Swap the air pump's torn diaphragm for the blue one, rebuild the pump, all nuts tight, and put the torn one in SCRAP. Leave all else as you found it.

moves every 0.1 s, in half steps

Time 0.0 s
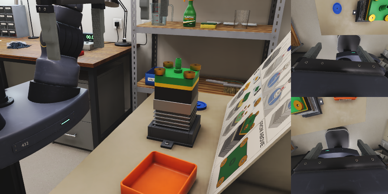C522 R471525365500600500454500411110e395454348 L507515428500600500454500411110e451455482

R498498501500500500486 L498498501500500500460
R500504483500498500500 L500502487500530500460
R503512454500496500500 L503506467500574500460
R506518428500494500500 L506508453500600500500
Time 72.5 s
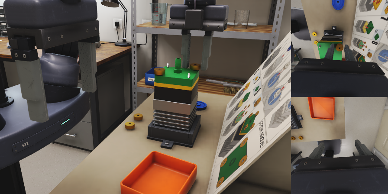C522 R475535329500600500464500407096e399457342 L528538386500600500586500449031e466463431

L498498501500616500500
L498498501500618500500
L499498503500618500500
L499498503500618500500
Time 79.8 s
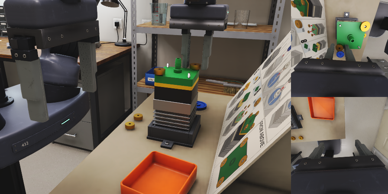C522 R475535329500600500464500407096e399457342 L528538386500600500414500551031e479466446

L498498501500618500500
L496498501500620500500
L499498503500618500500
L499500503500618500500
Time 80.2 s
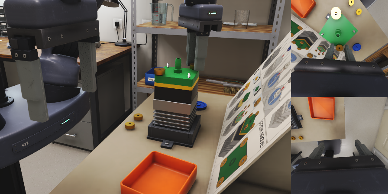C522 R475535329500600500464500407096e399457342 L528538386499600500487500599031e483468449

L498500501499616498500
L498498501499608498469
L498498501500568500500
hold
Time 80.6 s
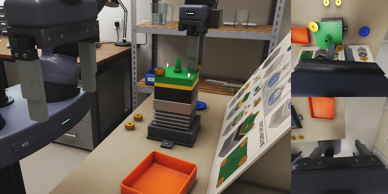C522 R475535329500600500464500407096e399457342 L528538386500600500548500588023e486470452

L498498501500504500500
hold
hold
L498498501500490500500
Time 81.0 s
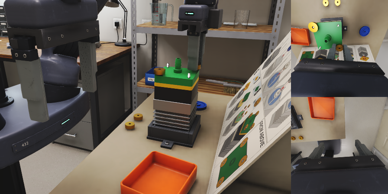C522 R475535329500600500464500407096e399457342 L528538386500600500548500588022e486470452

L498498501500448500500
L498498501500406500500
L498498501500388500500
L498498501500384500500
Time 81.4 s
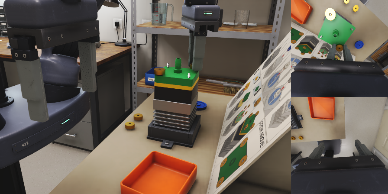C522 R475535329500600500464500407096e399457342 L528538386500600500480500598022e484468450

L498498501500384500500
L498498501500384500500
L498498501500382500500
L498498501500382500500
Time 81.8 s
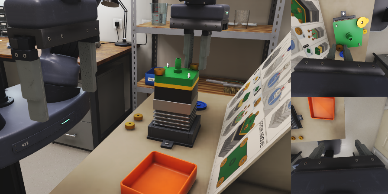C522 R475535329500600500464500407096e399457342 L528538386500600500411500546022e480466447

L498498501500382500500
L498498501500382500500
L498498501500382500500
L498498501500384500500e479494478
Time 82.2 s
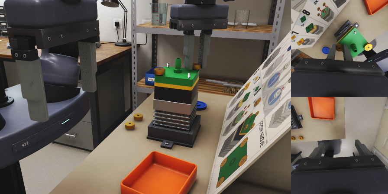C522 R475535329500600500464500407096e399457342 L528538386500600500409500459022e477464444

L498498501500382500500
L498498501500382500500
L498498501500382500500
L498498501500384500500
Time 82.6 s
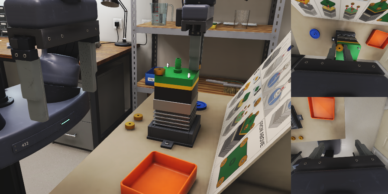C522 R475535329500600500464500407096e399457342 L528538386500600500475500403022e472463439

L498498501500382500500
L498498501500380500500
L498498501500384500500
L498498501500384500500
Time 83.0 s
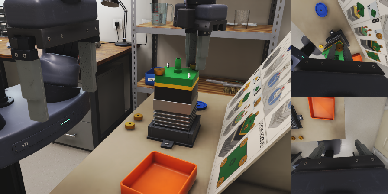C522 R475535329500600500464500407096e399457342 L528538386500600500560500420022e468463434

L498498501500384500500
L498498501500380500500
L498498501500382500500
L498498501500392500510e480506469
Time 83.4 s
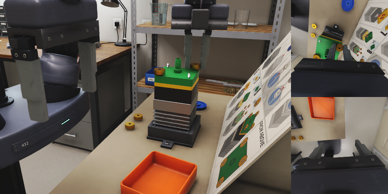C522 R475535329500600500464500407096e399457342 L528538386500600500600500497022e464463429

L498498501500434500509
hold
hold
L499500503500508500500
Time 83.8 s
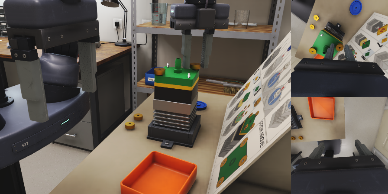C522 R475535329500600500464500407096e399457342 L528538386500600500599500516031e463464426

L499500503500550500500
L499498503500594500500
L499498503500612500500
L499498503499618498500
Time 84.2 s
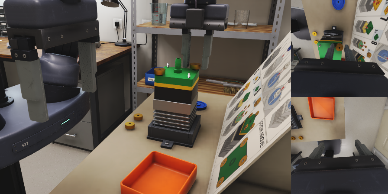C522 R475535329500600500464500407096e399457342 L528538386500600501586500449031e465463430

L499498503500618500500
L499498503500618500500
L498500501500618500500
L498498501500618500500
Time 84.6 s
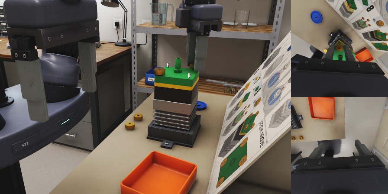C522 R475535329500600500464500407096e399457342 L528538386500600500513500401031e470463436

L499498503500618500500
L499498503500618500500
L498498501500620500500
L498498501500616500500
